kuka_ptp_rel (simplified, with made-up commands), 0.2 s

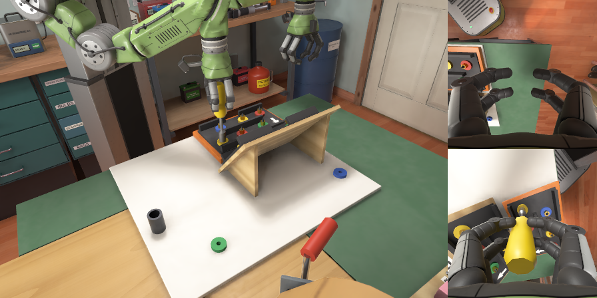R joints -17 -28 60 83 115 152 2, 401 -105 148, 0 -2 -100, -65 76 -2, 15, tips 19 -16 130, 18 15 130, -18 15 130, -18 -16 130. L joints 6 -14 76 43 132 132 5, 507 242 157, 0 0 -100, 51 86 0, 30, tips 18 23 131, 18 -23 131, -18 -22 130, -18 23 131. Torso joints 833. Base. Camera 778 -715 529, -43 69 -59, 88 48 -7

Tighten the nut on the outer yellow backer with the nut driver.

R: PTP_REL {A1 0.08, A2 -0.98, A3 2.38, A4 -2.22, A5 1.21, A6 -1.11, A7 24.80}
R: GRIP(0.0)
L: PTP_REL {A1 0.01, A2 0.72, A3 -2.28, A4 2.49, A5 -1.08, A6 1.61, A7 -1.08}
L: GRIP(29.8)
